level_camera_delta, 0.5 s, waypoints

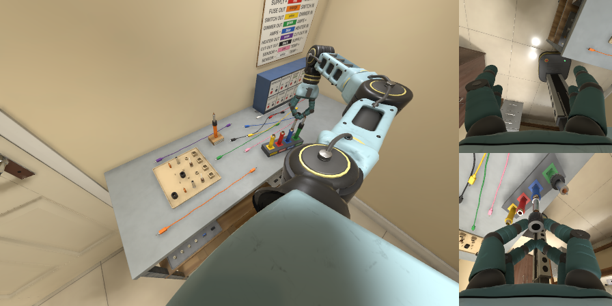R 304 406 563, -8 97 -23, 96 0 -29, 17, tips 18 -16 130, 19 17 131, -19 6 127, -19 -5 127. L -433 291 -79, 0 100 0, 62 0 78, 112, tips 19 66 131, 19 -66 131, -19 -66 131, -19 66 131. Base. Head -52 50. Camera 619, 0 76 65, 100 0 0

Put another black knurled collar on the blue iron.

R500522500500500500485t500514495i500477489m500489495r500511495 L500500500 B500500500 E501500
